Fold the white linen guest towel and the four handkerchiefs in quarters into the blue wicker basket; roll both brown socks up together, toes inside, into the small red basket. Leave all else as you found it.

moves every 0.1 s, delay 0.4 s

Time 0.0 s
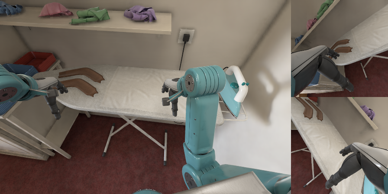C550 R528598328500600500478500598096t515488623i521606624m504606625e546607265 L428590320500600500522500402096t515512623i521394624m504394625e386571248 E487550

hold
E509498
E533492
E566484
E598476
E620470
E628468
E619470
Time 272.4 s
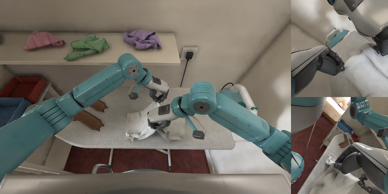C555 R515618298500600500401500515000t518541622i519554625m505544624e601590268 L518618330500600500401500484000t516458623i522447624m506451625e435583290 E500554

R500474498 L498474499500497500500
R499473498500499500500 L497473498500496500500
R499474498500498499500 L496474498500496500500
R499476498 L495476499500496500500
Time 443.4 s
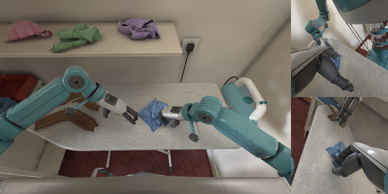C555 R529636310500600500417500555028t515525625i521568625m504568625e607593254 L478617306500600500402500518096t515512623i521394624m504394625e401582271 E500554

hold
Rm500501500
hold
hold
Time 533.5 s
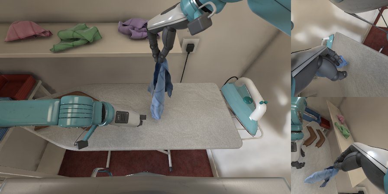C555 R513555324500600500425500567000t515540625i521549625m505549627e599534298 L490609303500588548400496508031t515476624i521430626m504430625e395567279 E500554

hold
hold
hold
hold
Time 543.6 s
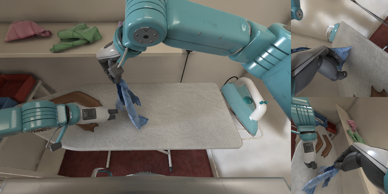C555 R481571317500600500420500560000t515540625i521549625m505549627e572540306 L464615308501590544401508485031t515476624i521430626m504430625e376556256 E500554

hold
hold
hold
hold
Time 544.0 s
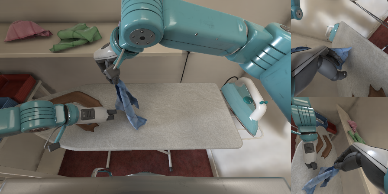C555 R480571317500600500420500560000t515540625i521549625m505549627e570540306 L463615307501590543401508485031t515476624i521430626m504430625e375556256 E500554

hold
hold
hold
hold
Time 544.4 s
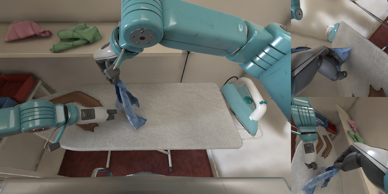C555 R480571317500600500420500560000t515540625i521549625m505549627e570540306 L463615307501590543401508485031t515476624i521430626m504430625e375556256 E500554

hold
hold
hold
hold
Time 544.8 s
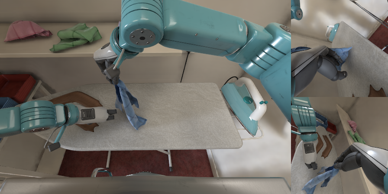C555 R480571317500600500420500560000t515540625i521549625m505549627e570540306 L463615308501590543401508485031t515476624i521430626m504430625e375556256 E500554

hold
hold
hold
hold
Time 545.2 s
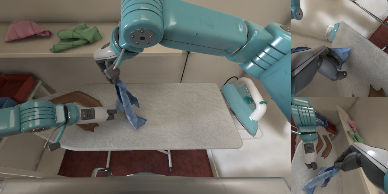C555 R480571317500600500420500560000t515540625i521549625m505549627e570540306 L463615307501590543401508485031t515476624i521430626m504430625e375556256 E500554

hold
hold
hold
hold
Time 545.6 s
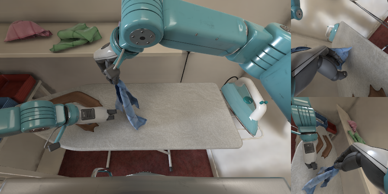C555 R480571317500600500420500560000t515540625i521549625m505549627e570540306 L463615307501590543401508485031t515476624i521430626m504430625e375556256 E500554

hold
hold
hold
L503500499500499501500
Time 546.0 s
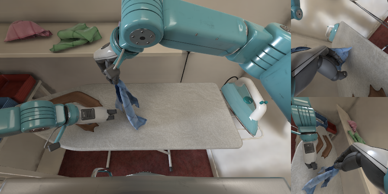C555 R480571317500600500420500560000t515540625i521549625m505549627e570540306 L463615307501590543401508485031t515476624i521430626m504430625e375556256 E500554

L506500498500498502500
L509499496500496502500
L512498495501495503500
L515498496501494503500
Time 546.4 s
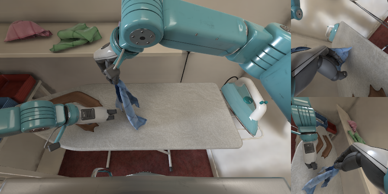C555 R480571317500600500420500560000t515540625i521549625m505549627e570540306 L463615307501590543401508485031t515476624i521430626m504430625e375556256 E500554

L517498497501493504500e517518518
L518498498501492504500e520519520
L518499500501491503500e522521519
L517499501501491501500e523522516
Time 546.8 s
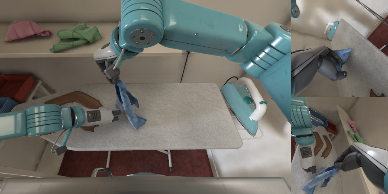C555 R480571317500600500420500560000t515540625i521549625m505549627e570540306 L468615306494590544402504479031t515476624i521430626m504430625e378560259 E500554

L517499503501491501500
L516499504501492501500
L514500504501493500500
L510500503501495500500
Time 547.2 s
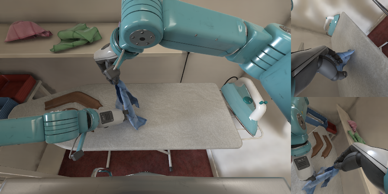C555 R480571317500600500420500560000t515540625i521549625m505549627e570540306 L474615305486589544405500469031t515476624i521430626m504430625e386569267 E500554

L507500503500496500500
L504500502500498500500
hold
hold
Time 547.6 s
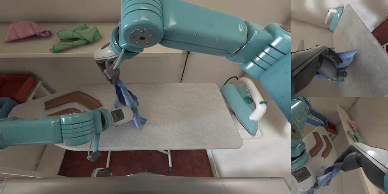C555 R480571317500600500420500560000t515540625i521549625m505549627e570540306 L481614307479588543410500456031t515476624i521430626m504430625e396577272 E500554

hold
hold
hold
hold
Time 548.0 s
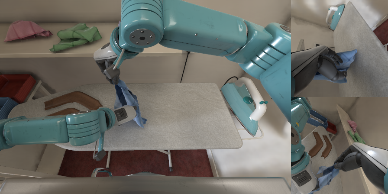C555 R480571317500600500420500560000t515540625i521549625m505549627e570540306 L482614308478588542411500454031t515476624i521430626m504430625e399579274 E500554

hold
hold
hold
hold
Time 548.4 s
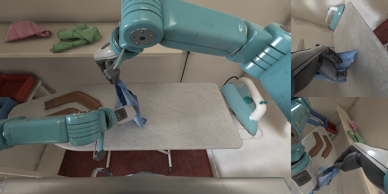C555 R480571317500600500420500560000t515540625i521549625m505549627e570540306 L482614308478588542411500454031t515476624i521430626m504430625e399579274 E500554

hold
hold
L499501501500499500500
L498502503500498500500
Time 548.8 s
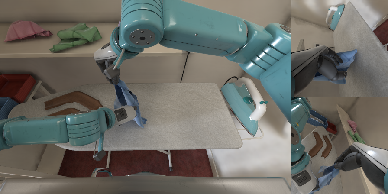C555 R480571317500600500420500560000t515540625i521549625m505549627e570540306 L482614308478588542411500454031t515476624i521430626m504430625e399579274 E500554

L497502505500497500500
L497503507499496500500
L496503508499496499500
L495503510499495499500
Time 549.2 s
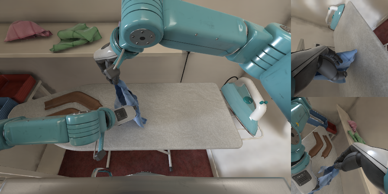C555 R480571317500600500420500560000t515540625i521549625m505549627e570540306 L482614308478588542411500454031t515476624i521430626m504430625e399579274 E500554

L495504510499495499500
L496504510499495499500
L495505510499494499500
L495504509499495500500
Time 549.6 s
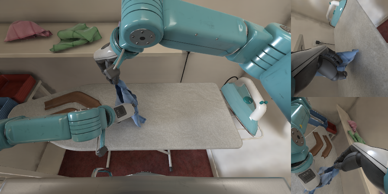C555 R480571317500600500420500560000t515540625i521549625m505549627e570540306 L480616311476589540414500448031t515476624i521430626m504430625e399579273 E500554

L496504509500496500500
L497503508500496499500
L497502505499496499500
L498502504
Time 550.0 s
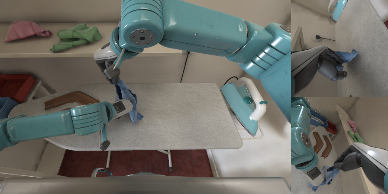C555 R480571317500600500420500560000t515540625i521549625m505549627e570540306 L478618315474590536419500441031t515476624i521430626m504430625e399579273 E500554

L499501502
hold
hold
hold
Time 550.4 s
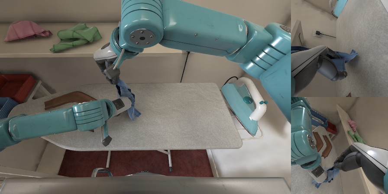C555 R480571317500600500420500560000t515540625i521549625m505549627e570540306 L477619318472590534423500437031t515476624i521430626m504430625e399579273 E500554

hold
hold
hold
hold
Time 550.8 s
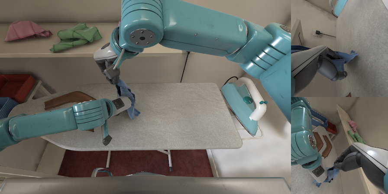C555 R480571317500600500420500560000t515540625i521549625m505549627e570540306 L477619318472590534423500437031t515476624i521430626m504430625e399579273 E500554

hold
hold
hold
L501500501t500496500i500506500m500505500
L502500501
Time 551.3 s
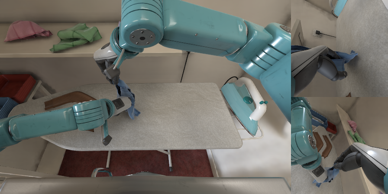C555 R480571317500600500420500560000t515540625i521549625m505549627e570540306 L477619318472590534423500437031t515476624i521430626m504430625e399579273 E500554

L502500502i500506500m500505500
L502500502t500497501i500506500m500505500
Lt500497501i500506500m500505500
L501500501t500496500i500507500m500505500
L502500502500499500500t500494500i500507500m500505500
L502500502t500494500i500507500m500505500
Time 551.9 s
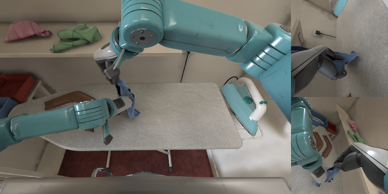C555 R480571317500600500420500560000t515540625i521549625m505549627e570540306 L477619319472590534423500437022t515473624i521436626m504435625e400580274 E500554

L502499502t500495500i500507499m500505500
L502499501t500494500i500507499m500505500
L502500501t500494500i500506499m500505500
L502500502t500494500m500505500
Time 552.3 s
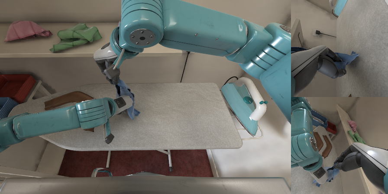C555 R480571317500600500420500560000t515540625i521549625m505549627e570540306 L478619320472590533423500436012t515469625i521443626m504441625e401580274 E500554

L501500501t500493500m500506500
Lt500494499i500502499m500503500
Lt501483494i499510496m500504498
Lt503471488i497518492m501507495
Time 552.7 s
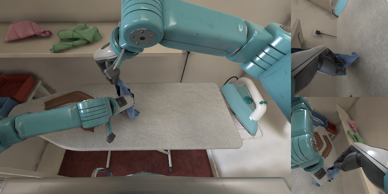C555 R480571317500600500420500560000t515540625i521549625m505549627e570540306 L479619320472590533423500436000t515463625i521450626m504447626e402580275 E500554

Lt504463482i496522489m501510494
hold
hold
hold
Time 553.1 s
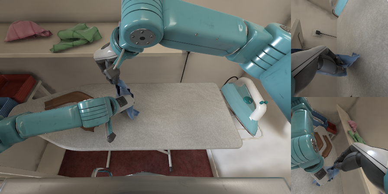C555 R480571317500600500420500560000t515540625i521549625m505549627e570540306 L479619320472590533423500436000t515463626i522451625m504451626e402580275 E500554

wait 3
R505499499500498500500 L502499499500502500500
R510497499500496500500 L504497497499503499500
R517496498500494500500 L506494495498505499500
R523495497499493500500 L508492494498507499500
R528494497499491500500 L510490492497509498500
R531494496500490500500e533498492 L511489491496509498500
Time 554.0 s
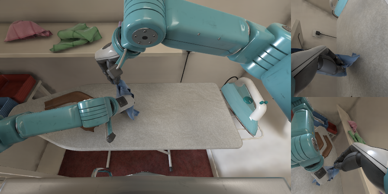C555 R481571316500600500419500558000t515540625i521549625m505549627e571540306 L480619320473590534422500438000t514461625i522452625m504452625e402580275 E500554

R532494495500489500500 L511488492496510498500
R532494495499489500500 L512487492496510497500
R532497495499489500500 L512486492496510497500
R532498495500490500500 L512486493496510498500e501489511
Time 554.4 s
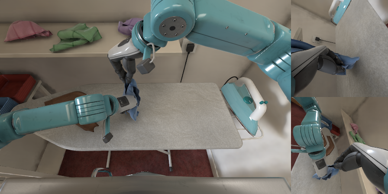C555 R492568315500600500412500548000t514541625i521549625m505549627e581541305 L483615317479592533415499447000t514461625i522452625m504452625e402578277 E500554

R533498495500490499500 L512486493496510499500
R533499494499489499500 L512485493496510499500
R532499494499489500500 L511484494496510498500
R532499494500489500500 L511484494496509499500
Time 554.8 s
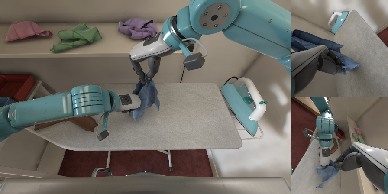C555 R506567313499600500406499533000t514541625i521549625m505549627e595542300 L489609313487594530408500460000t514461625i522453625m504452625e402575280 E500554

R532500493500489499500 L512483494495509499500
R532500493500490499500 L512482495495510499500
R532500493499490500500 L513481495496510499500
R532500493499489500500 L514481494496510499500
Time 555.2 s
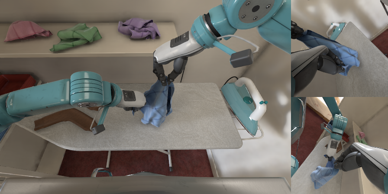C555 R520566310499600500402499518000t514541625i521548625m505549627e608543293 L494603310493596526403500474000t514461625i522453625m504452625e403570284 E500554

R533501493500488499500 L515480494495511500500
R533502493500488499500 L515479494495511500500
R532504493499489500500 L516478494495511500500
R532505493499489500500e514497480 L518478494495511500500
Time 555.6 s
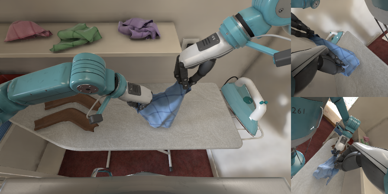C555 R534566307499600500400499502000t514541625i521548625m505549627e618544284 L500595308497598521401500489000t513461625i522453625m504452625e407566290 E500554

R531505493500488500500 L519480493495511500500
R531506493500488499500 L520483493495511500500
R531508492500488499500 L521485493495511501500
R530509492500487500500 L522486493495511501500
